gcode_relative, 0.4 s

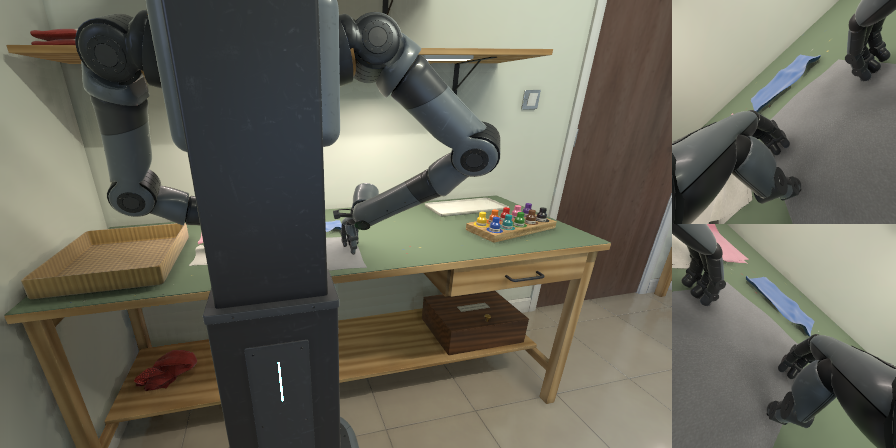R 370 -250 21, -1 0 -100, 100 6 -1, 46, tips 17 16 123, 26 78 125, 6 78 125, -15 78 121. L 378 -57 17, -1 -1 -100, -99 11 1, 46, tips 17 -16 124, 26 -78 124, 6 -78 125, -15 -78 121. Base. Camera -621 -20 489, 92 -17 -36, -19 -98 -2

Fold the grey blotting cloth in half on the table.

T1 G91 G1 X0.3 Y0.1 Z-8.1 A0.0 B0.0 C0.0 S46.2
T2 G91 G1 X0.1 Y-0.2 Z-5.1 A0.0 B0.0 C0.0 S45.9
T2 M100 (middle) 0.0 -1.0 0.3
